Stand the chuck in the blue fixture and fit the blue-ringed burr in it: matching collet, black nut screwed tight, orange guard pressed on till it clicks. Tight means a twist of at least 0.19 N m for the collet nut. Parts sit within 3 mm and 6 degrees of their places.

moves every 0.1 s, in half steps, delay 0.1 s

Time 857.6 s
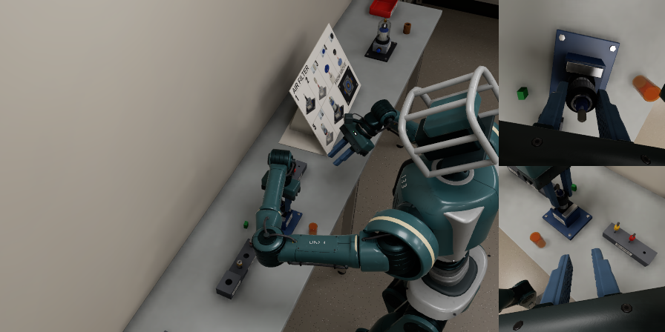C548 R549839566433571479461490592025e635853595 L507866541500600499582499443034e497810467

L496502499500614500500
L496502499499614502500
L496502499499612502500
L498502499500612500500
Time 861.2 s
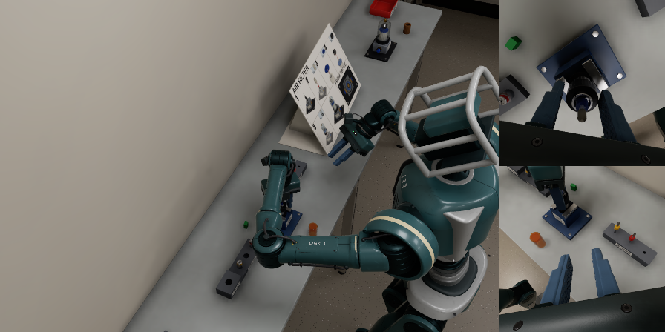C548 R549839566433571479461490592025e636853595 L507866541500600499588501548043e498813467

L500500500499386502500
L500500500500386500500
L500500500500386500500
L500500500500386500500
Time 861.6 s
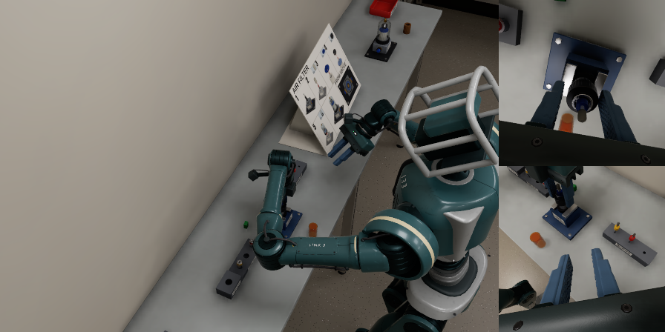C548 R549839566433571479461490592025e636853595 L507866541500600499530501595043e498815467

L500500500500386500500
L500500500500384500500
L500502500500384500500
L500502500500392500460
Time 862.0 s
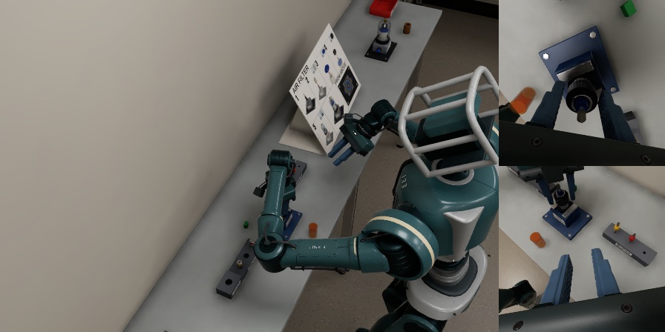C548 R549839566433571479461490592025e636853595 L507866541500600499438501578043e499818467

L500500500500428500460
L500500500500464500462
hold
L500500500500508500500
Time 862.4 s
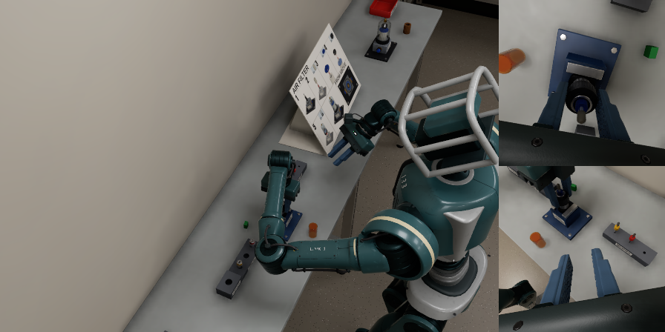C548 R549839566433571479461490592025e636853595 L507866541500600499410500543034e500820467

L500500500500552500500
L500500500500596500500
L500500500500614500500
L500500500500616500500
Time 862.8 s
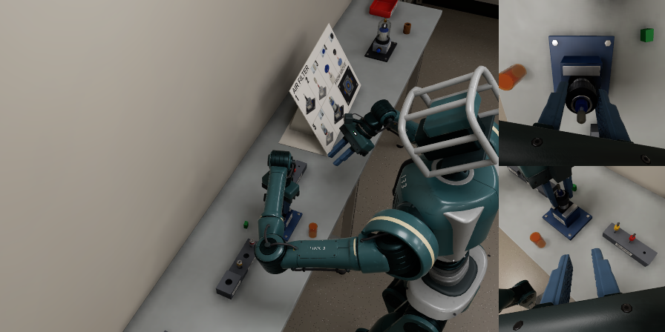C548 R549839566433571479461490592025e636853595 L507866541500600499431500573034e499819467

L500500500500618500500
L501500498500618500500
L501500498500618500500
L501500498498618499500
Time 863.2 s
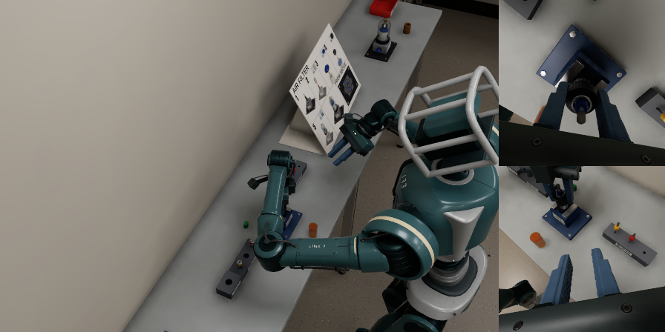C548 R549839566433571479461490592025e636853595 L506866541500600499524501597034e498815467

L501500498498618499500
L501500496500618500500
L501500496500618500500
L499500496500618500500
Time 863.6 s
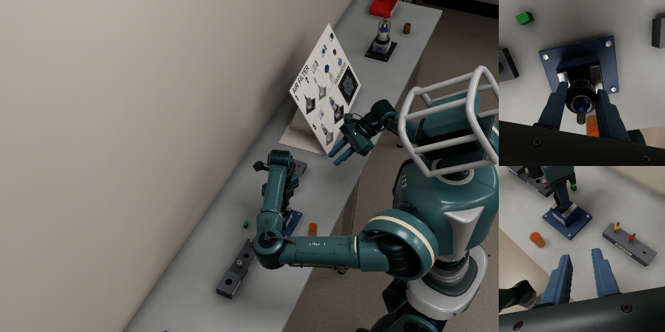C548 R549839566433571479461490592025e636853595 L507866541500600499585500553034e498813467

L499500496498618501500
L499500496498618501500
L499500498498616499500
L499500498500616500500
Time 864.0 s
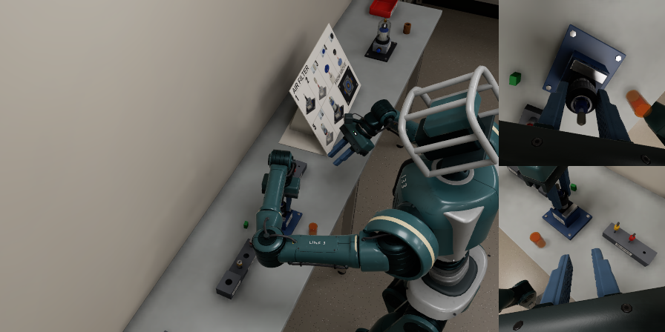C548 R549839566433571479461490592025e636853595 L507866541500600499594500466034e498811467

L499500498500616500500
L497500497500618500500
L497500497500618500500
L499500498499618502500
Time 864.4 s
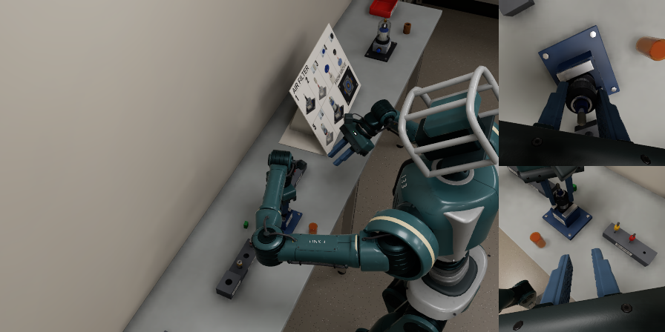C548 R549839566433571479461490592025e636853595 L507866541500600499533499406034e497809467

L498500499498618501500
L498500499498618499500
L498500499500616500500
L498500499500618500500
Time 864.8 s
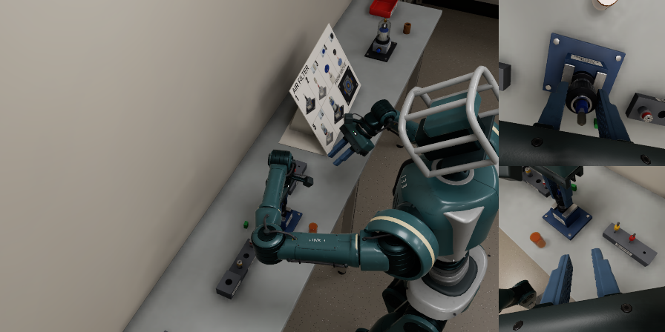C548 R549839566433571479461490592025e636853595 L507866541500600499438499421034e497807467

L498500499500618500500
L500500500500610500500
L500500500500568500500
hold
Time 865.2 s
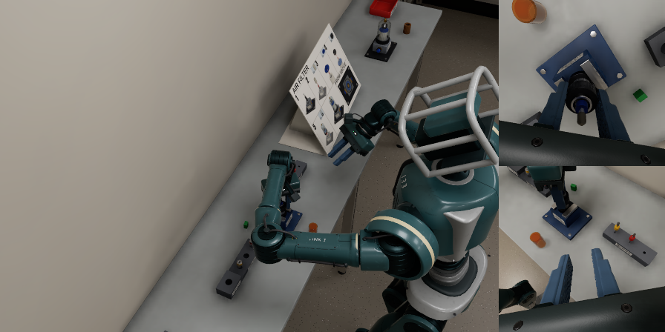C548 R549839566433571479461490592025e636853595 L507866541500600499401500485034e497807467

hold
hold
L500500500500500500510
L500500500500498500509e499492502
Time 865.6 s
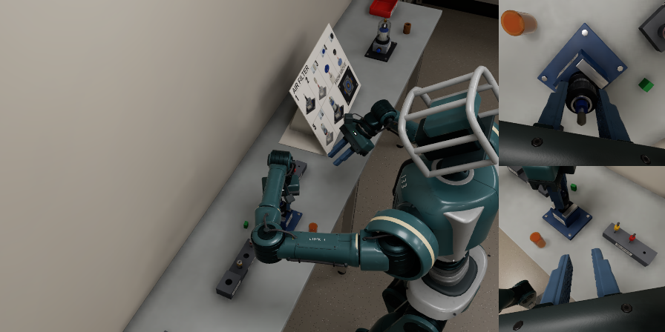C548 R549839566433571479461490592025e636853595 L507866541500600499400500495034e497806467

L500500500500494500500
L500500500500484500500
L500500500500446500500
L500500500499408502500
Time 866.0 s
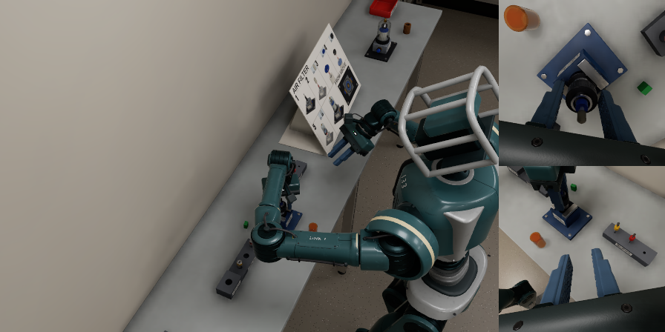C548 R549839566433571479461490592025e636853595 L507866541500600499401500484043e497805467

L500500500500388500500
L500500500500386500500
L498500499500384500500
L500500500500384500500
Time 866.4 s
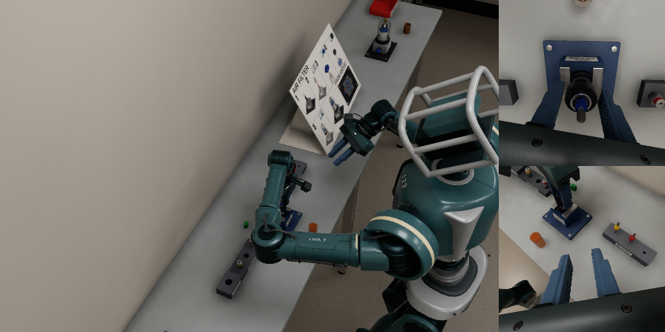C548 R549839566433571479461490592025e636853595 L506866541499600499445499416043e497807467

L501500498500384500500
L500500500500384500500
L500500500500384500500
L500500500500386500500
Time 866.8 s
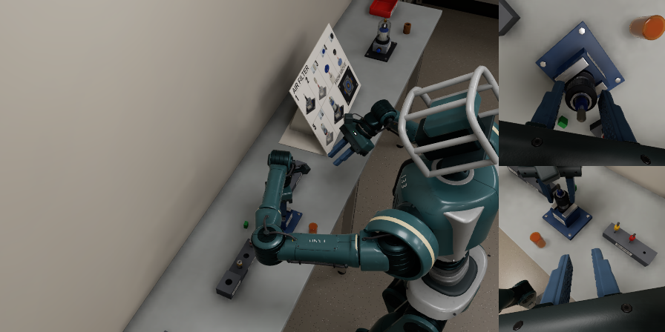C548 R549839566433571479461490592025e636853595 L506866541500600499530499405043e497809467

L500500500500384500500
L500500500500386500500
L500500500500384500500
L500500500500384500500
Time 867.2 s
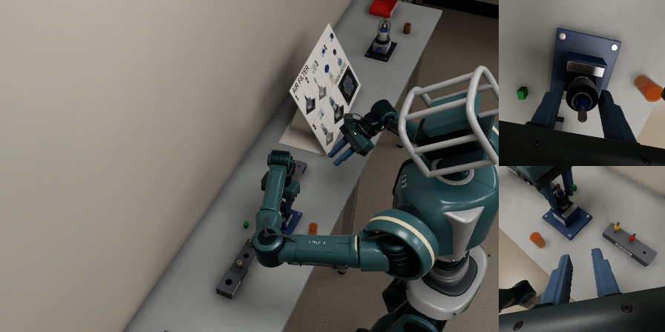C548 R549839566433571479461490592025e636853595 L507866541500600499592500461043e497811467

L500502500500384500500
L500500500499386502500
L500500500499384502500
L500500500500384500500
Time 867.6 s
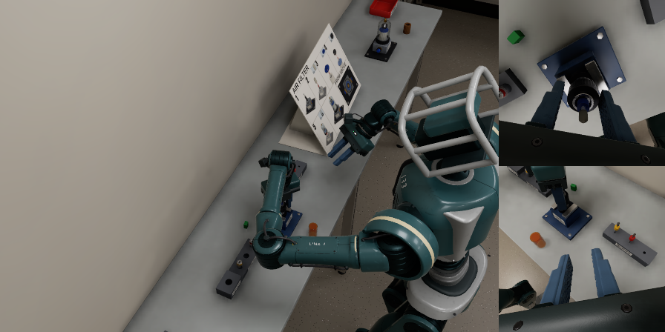C548 R549839566433571479461490592025e636853595 L506866541499600499589501546043e498813467

L500500500500384500500
L500500500500386500500
L500500500500384500500
L500500500500384500500
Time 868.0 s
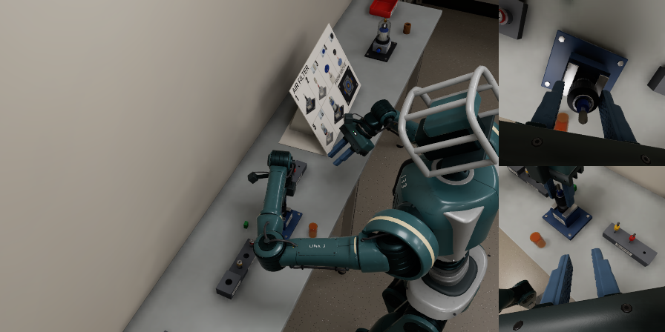C548 R549839566433571479461490592025e636853595 L507866541500600499521501598043e498815467

L500500500500386500500e501506502
L500500500500384500500
L500500500500384500500
L502502501500392500460
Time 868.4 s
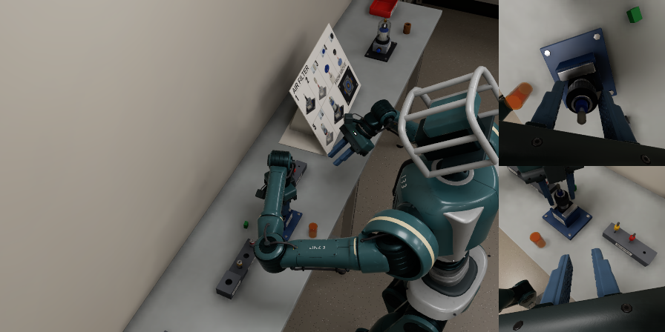C548 R549839566433571479461490592025e635853595 L506866541500600499430500571043e499818467

L500500500500426500460
L500500500498462499461
hold
L500500500500508500500
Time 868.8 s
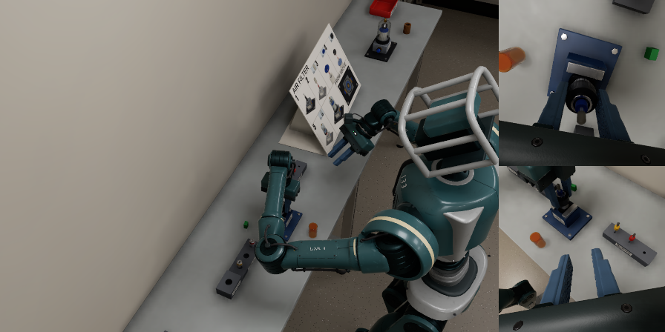C548 R549839566433571479461490592025e635853595 L507866541500600498409500542034e500820467

L500500500500552500500
L500500500500596500500
L500500500500616500500
L500500500500618500500
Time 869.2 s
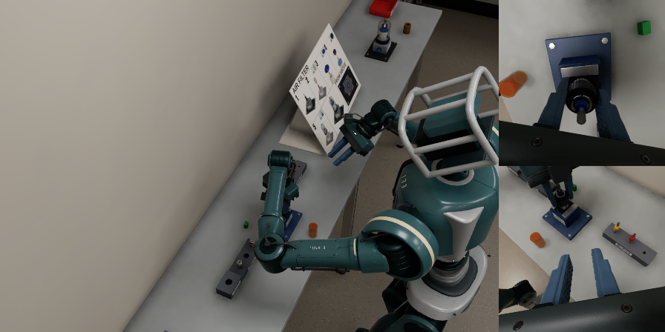C548 R549839566433571479461490592025e635853595 L507867541500600499439501580034e499818467

L500500500500616500500
L501500498500618500500
L501500498500618500500
L501500498498618499500
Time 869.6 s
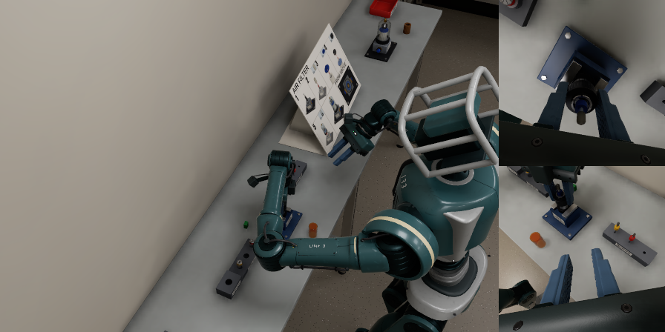C548 R549839566433571479461490592025e635853595 L507867541500600499534501594034e498815467

L501500498498618499500
L501500498500616500500
L501500496500618500500
L499500496500618500500
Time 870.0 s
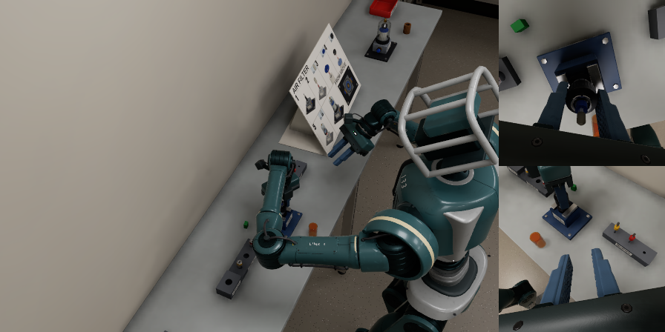C548 R549839566433571479461490592025e635853595 L507867541500600499590501543034e498813467

L499500496498620499500
L499500496498618501500
L499500498498616501500
L499500498498616499500
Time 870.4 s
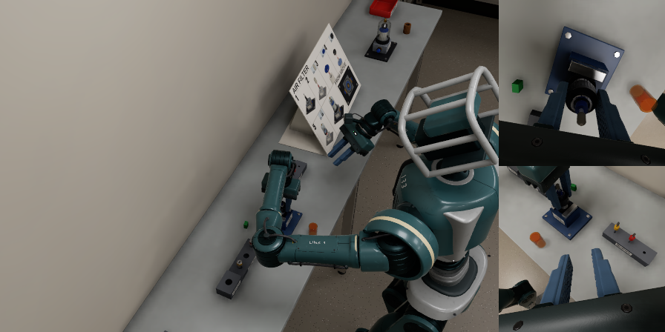C548 R549839566433571479461490592025e635853595 L507867541499600499590500456034e497811467

L497500497500618500500
L497500497500618500500
L497500497500616500500
L499500498500616500500
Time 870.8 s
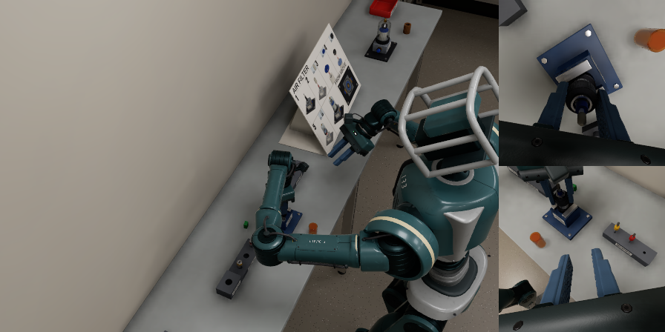C548 R549839566433571479461490592025e635853595 L507867541500600499512499401034e497809467

L499500498499618502500
L498500499499616502500
L498500499498618499500e499484504
L498500499498618499500
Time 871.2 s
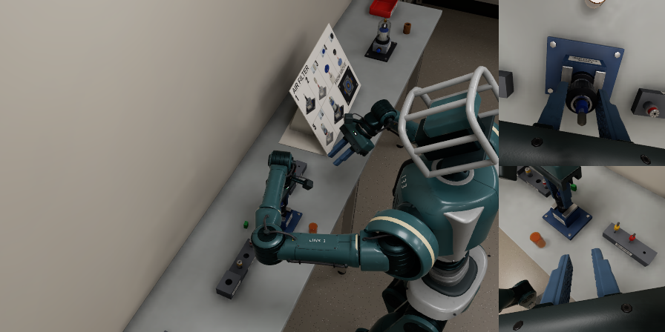C548 R549839566433571479461490592025e635853595 L507867541500600499439499421034e497808467

L498500499500618500500
L500500500500610500500
L500500500500570500500
hold
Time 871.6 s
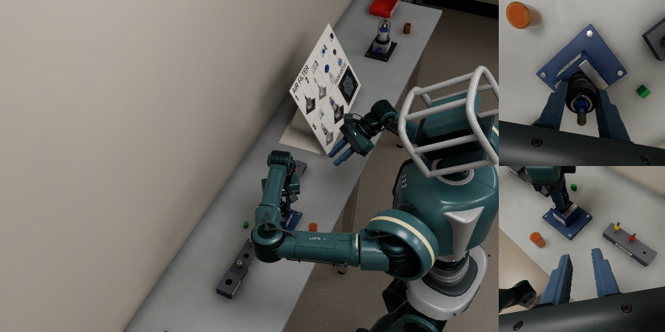C548 R549839566433571479461490592025e636853595 L507867541500600499400500494034e497805467

L500500500500504500500
hold
hold
L500500500500498500510
L500500500500498500509
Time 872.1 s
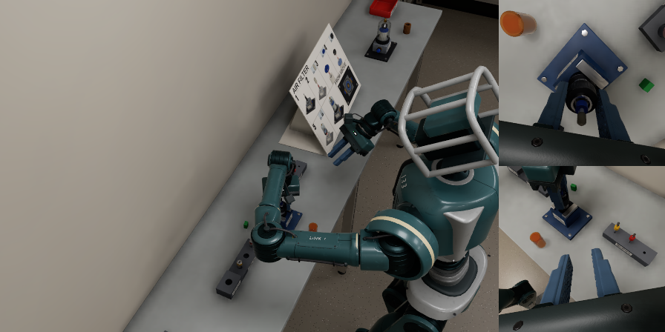C548 R549839566433571479461490592025e636853595 L507867541500600499400500495037e497805467

L500500500500494500500
L500500500500484500500
L500500500500446500500
L500500500500406500500
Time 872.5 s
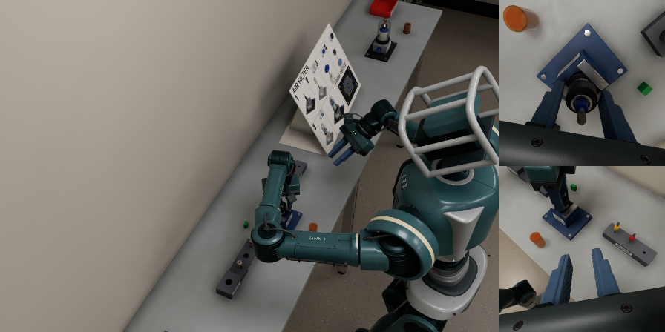C548 R549839566433571479461490592025e636853595 L507867541500600499401500484043e497806467

L500500500500388500500
L500500500500386500500
L500500500500384500500
L500500500500384500500
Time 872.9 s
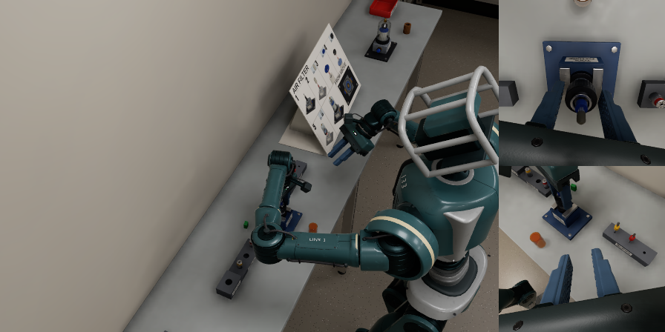C548 R549839566433571479461490592025e636853595 L507867541500600499455499411043e497807467

L500500500500384500500
L500500500500384500500
L500500500500384500500
L500500500500384500500
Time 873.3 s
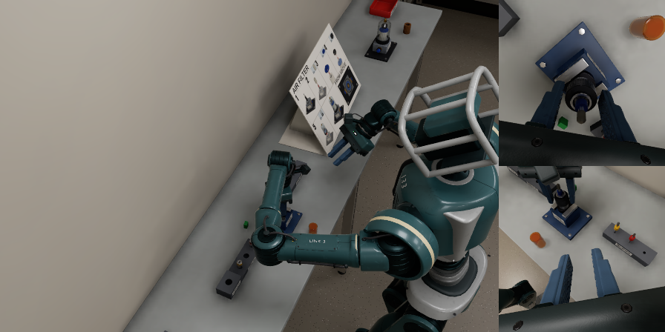C548 R549839566433571479461490592025e636853595 L507867541500600499530499405043e497809467

L500500500500386500500
L500500500500386500500
L500500500500384500500
L500500500500384500500
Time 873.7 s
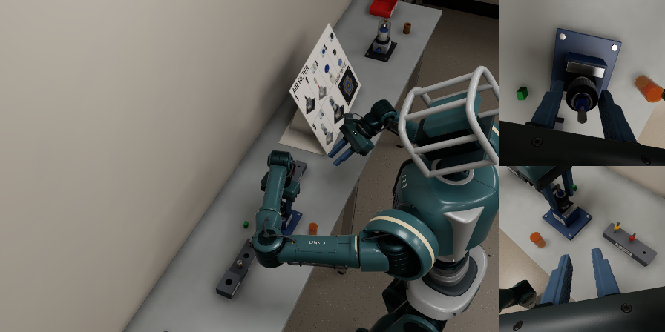C548 R549839566433571479461490592025e636853595 L507867541500600499592500462043e497811466

L500500500498386499500
L500500500498384499500
L500500500499384502500
L500500500499386502500
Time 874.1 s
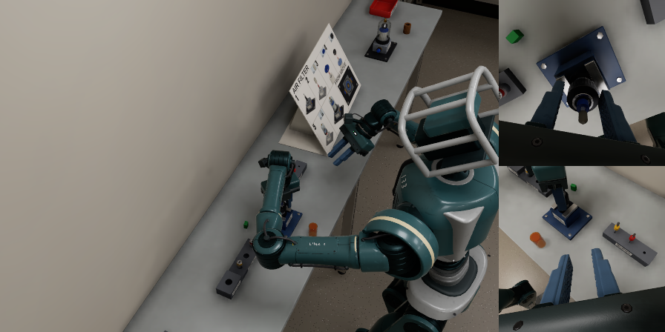C548 R549839566433571479461490592025e636853595 L507867541500600499588501547043e498813467

L500500500500384500500e501504498
L500500500500384500500
L500500500500384500500
L500500500500384500500
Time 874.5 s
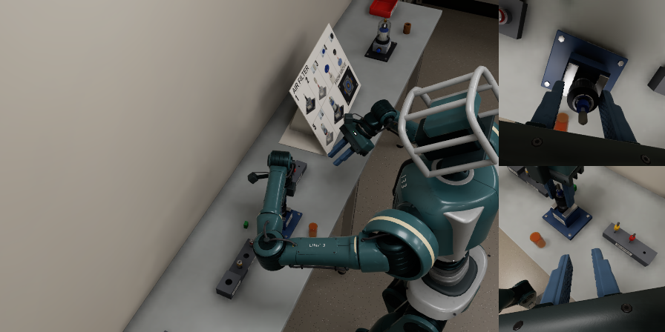C548 R549839566433571479461490592025e636853595 L507867541500600499509501600043e498815467

L500500500500386500500
L500500500500386500500
L500500500500384500500
L500502500498392499460
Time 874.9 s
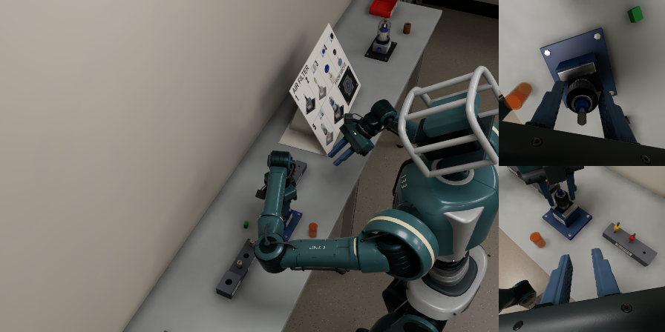C548 R549839566433571479461490592025e636853595 L507867541500600499438501579043e499818466

L500500500498424499460
L500500500500462500462
hold
L500500500500508500500
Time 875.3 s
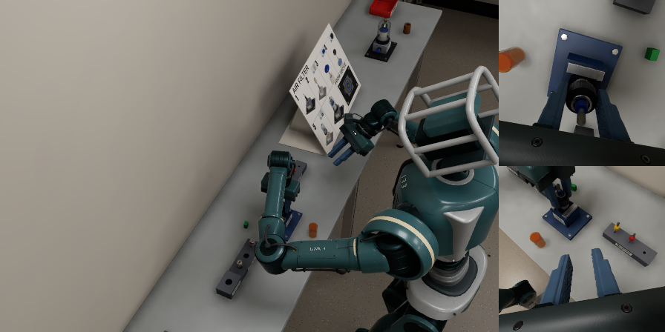C548 R549839566433571479461490592025e636853595 L507867541500600499409501541034e500820467

L500500500500552500500
L500500500500596500500
L500500500500614500500
L500500500500618500500
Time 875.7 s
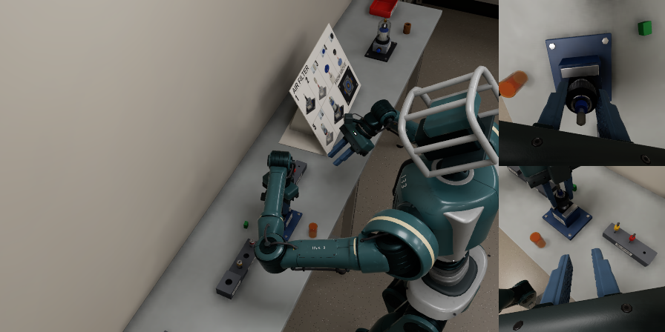C548 R549839566433571479461490592025e636853595 L507867541500600499448501586034e499818467

L500500500500618500500
L500500500500618500500
L501500498500618500500
L501500498500618500500
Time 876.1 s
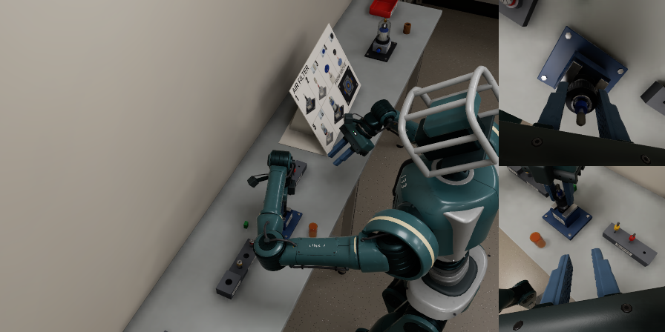C548 R549839566433571479461490592025e636853595 L506867541499600499534501594034e498815467

L501500498500618500500
L501500496500618500500
L501500496498618499500
L501500496498618499500
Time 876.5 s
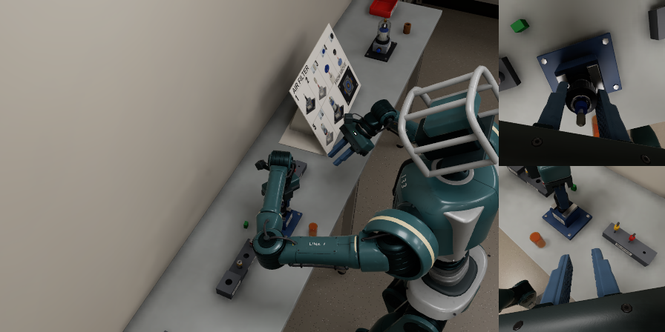C548 R549839566433571479461490592025e636853595 L507867541499600500591501543034e498813467

L499500496498618499500
L499500496498618499500
L499500496498616499500
L497500495498618499500
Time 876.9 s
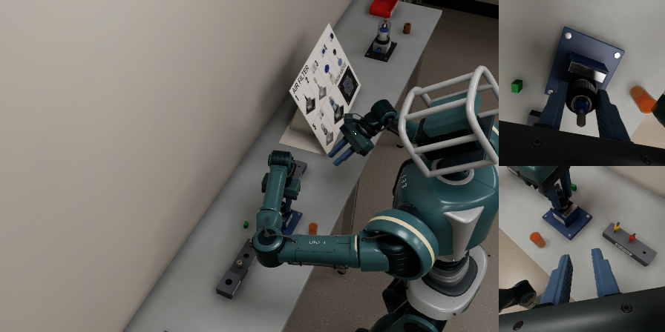C548 R549839566433571479461490592025e636853595 L507867541500600499584500446034e497811467

L497500497498616499500
L497500497500618500500
L497500497499618502500
L497500497499618502500
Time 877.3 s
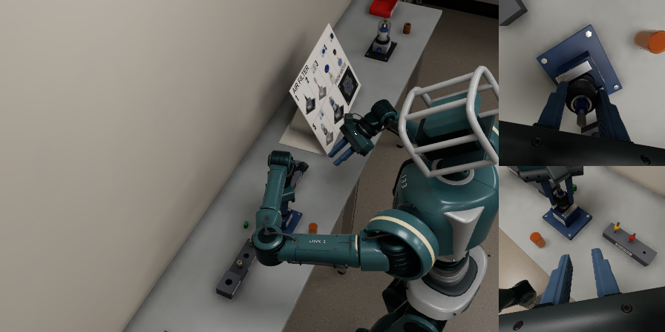C548 R549839566433571479461490592025e636853595 L507867541500600499523499403034e497809467

L497500497500616500500
L496500499500618500500
L498500499499618502500
L498500499499616502500
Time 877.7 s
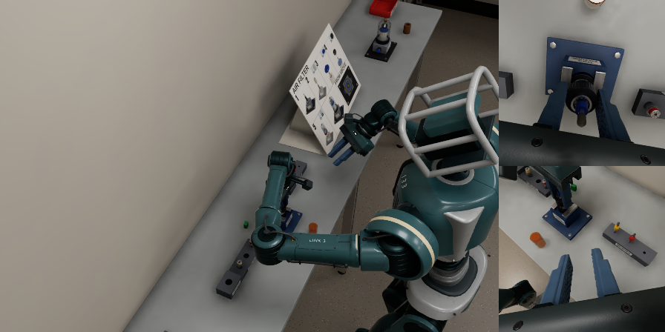C548 R549839566433571479461490592025e636853595 L507867541500600499430499429034e497807467

L498500499500618500500
L498500501500610500500e499486504
L499500502500568500500
L499500502499524502500
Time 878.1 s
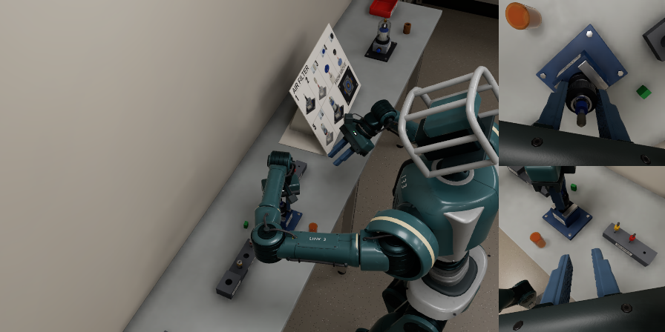C548 R549839566433571479461490592025e635853595 L507867541500600499400500491034e497806467

hold
hold
hold
L500500500500498500510
L500500500500498500509
